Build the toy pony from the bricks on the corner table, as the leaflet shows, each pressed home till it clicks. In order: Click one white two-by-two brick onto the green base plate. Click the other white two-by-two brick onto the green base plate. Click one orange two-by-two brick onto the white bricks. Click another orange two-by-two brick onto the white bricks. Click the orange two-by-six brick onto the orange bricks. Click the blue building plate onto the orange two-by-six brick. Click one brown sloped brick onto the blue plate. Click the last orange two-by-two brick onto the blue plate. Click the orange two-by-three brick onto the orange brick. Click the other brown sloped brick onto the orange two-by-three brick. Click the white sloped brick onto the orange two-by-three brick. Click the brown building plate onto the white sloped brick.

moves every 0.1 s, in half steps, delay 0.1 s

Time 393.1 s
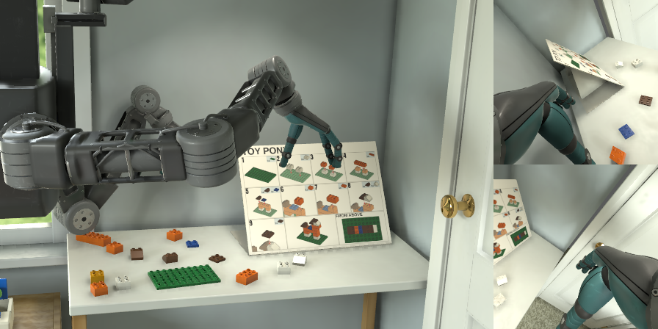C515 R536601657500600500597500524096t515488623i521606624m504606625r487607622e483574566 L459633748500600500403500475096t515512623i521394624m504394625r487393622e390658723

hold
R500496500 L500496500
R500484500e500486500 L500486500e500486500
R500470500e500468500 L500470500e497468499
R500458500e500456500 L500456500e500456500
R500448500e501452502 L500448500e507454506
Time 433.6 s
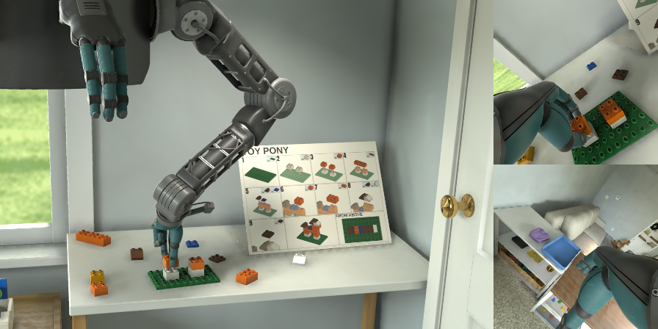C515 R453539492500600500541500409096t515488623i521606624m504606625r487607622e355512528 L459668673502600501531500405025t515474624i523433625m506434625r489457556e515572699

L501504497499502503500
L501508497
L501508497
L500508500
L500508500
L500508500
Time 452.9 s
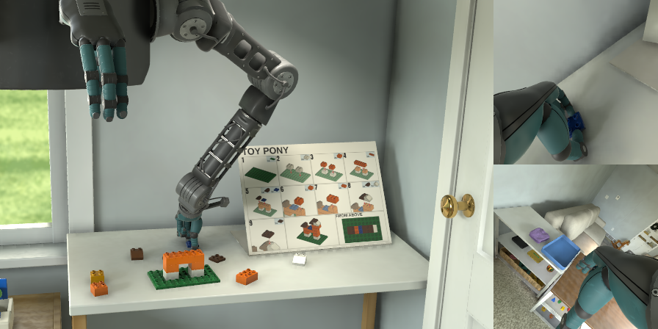C515 R453539492500600500541500409096t515488623i521606624m504606625r487607622e355512528 L468683731501600500524499403015t517475606i519433607m506457571r490460563e516560710

Lm500500497r500500497
Lt504480491m500500497r500499497
hold
Lt506480491m500500497r500499498
L499500498
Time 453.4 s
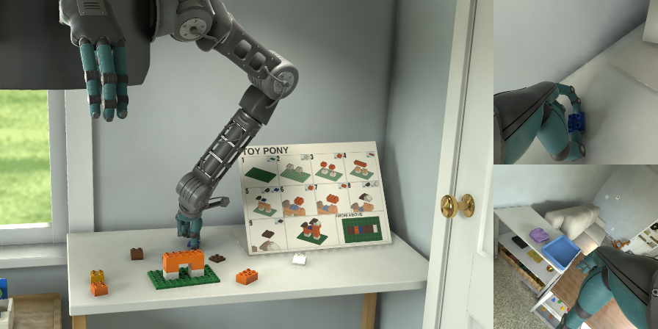C515 R453539492500600500541500409096t515488623i521606624m504606625r487607622e355512528 L468683731501600499524499403014t515474607i529435608m506456567r490459558e516560710

L499478498t507480490i492520488m500499497r500499498
L500454491500496500500
L499436465500488500500
L499434435500480500500t504480489i501520489r500499499
L496446409500476500500
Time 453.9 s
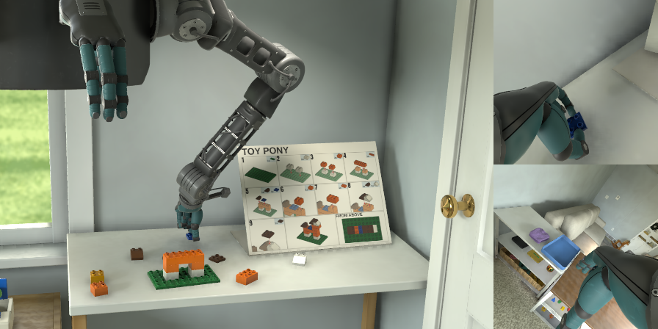C515 R453539492500600500541500409096t515488623i521606624m504606625r487607622e355512528 L468675728501600499527499404015t520475608i518433608m506455563r490458556e521554709

L495458399500474500500
L495466392498474501500
L495470392498474501500
L495476392498476501500
L495484392500476500500e499514489
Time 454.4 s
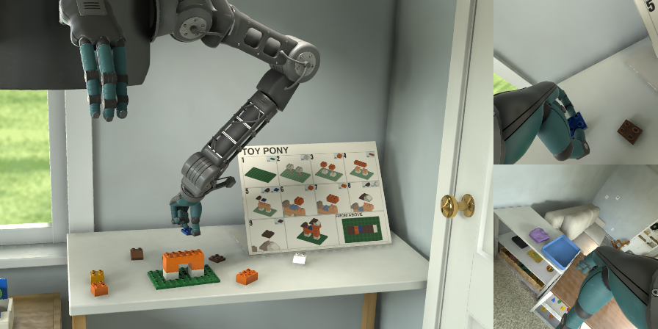C515 R453539492500600500541500409096t515488623i521606624m504606625r487607622e355512528 L467663701502600499549498413015t520475608i519433608m506455563r490457555e529549703

L494494395500476500500
L494504406498478501500
L496512434498486501500
L499516465500492500500
L499514487
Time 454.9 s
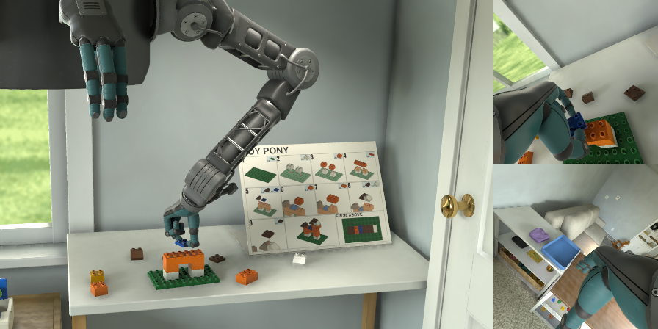C515 R453539492500600500541500409096t515488623i521606624m504606625r487607622e355512528 L466662676502600498565498424015t520475607i519433608m506455563r490457555e527555700

L498508496
hold
hold
hold
L501500502499506498500t501480490
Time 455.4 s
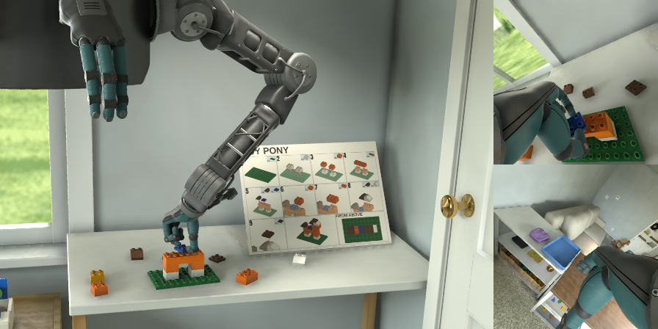C515 R453539492500600500541500409096t515488623i521606624m504606625r487607622e355512528 L466664675502600499566498425015t520475607i519433608m506455563r490457555e526557700

L501500502500514496500
L500500500502524495500
L498500501504532494500
L499500503503536492500
L500500500502536490500
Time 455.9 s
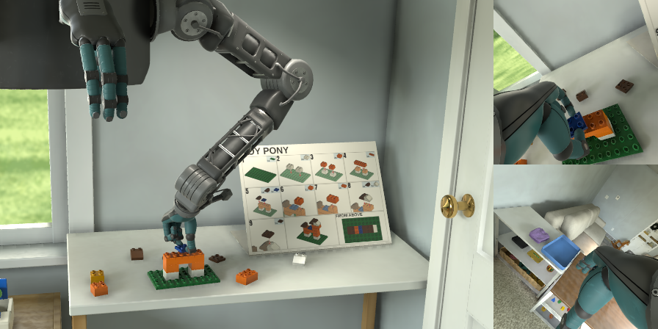C515 R453539492500600500541500409096t515488623i521606624m504606625r487607622e355512528 L466664675506600499550497413015t520475607i519433608m506455563r490457555e524561699

L500500500503532492500
L498500501502526495500
L500500504500518496500
L502500504500510496500
hold
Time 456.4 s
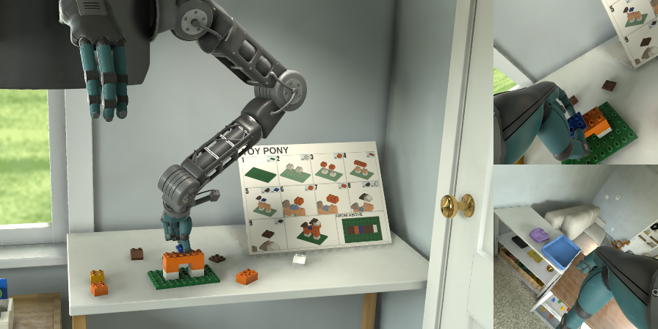C515 R453539492500600500541500409096t515488623i521606624m504606625r487607622e355512528 L466664676511599499527496404015t520475607i519433608m506455563r490457555e521567698

L500500500500502500500t500480490
hold
hold
L500502500500496500500
L502506499
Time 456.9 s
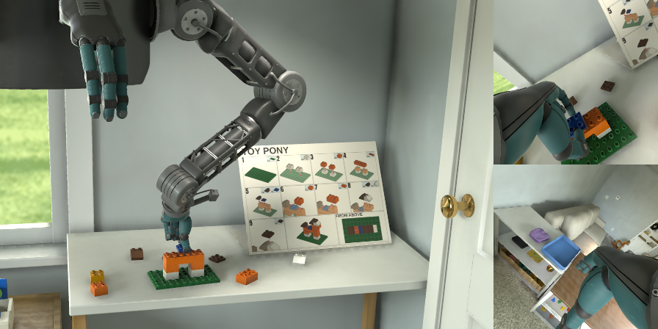C515 R453539492500600500541500409096t515488623i521606624m504606625r487607622e355512528 L466664676512599499526496404015t519475607i519433608m506455563r490457555e520567698

L502506499500496500500
L500506500
L498508501
L498508501
L500510500
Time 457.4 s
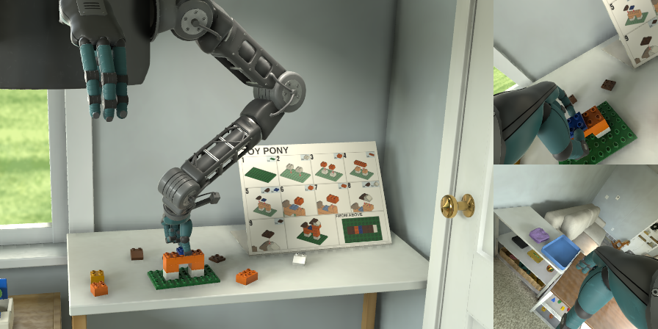C515 R453539492500600500541500409096t515488623i521606624m504606625r487607622e355512528 L466666676512599499529496404015t519475607i519433608m506455563r490457555e520567698

L502510499
L502512499
L502514499
hold
hold
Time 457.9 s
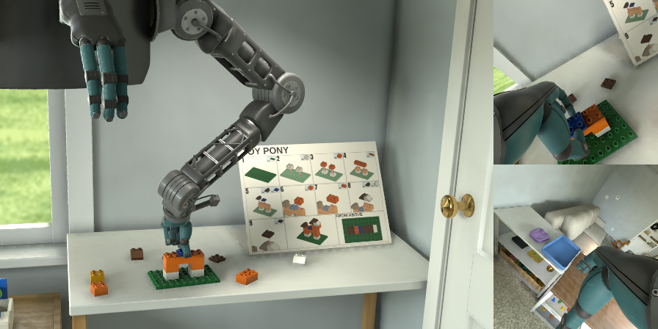C515 R453539492500600500541500409096t515488623i521606624m504606625r487607622e355512528 L466667676511599499529496404016t519475607i519433608m506455563r490457555e519568697

L502504499t500484494i502515493
L502500499t500495498i500506498
L502500499t500501500i500499500
L502496499t500503500i500497500
L500484500t500506501i500495500
L501468502t497508500i498491500m500501505r500502504
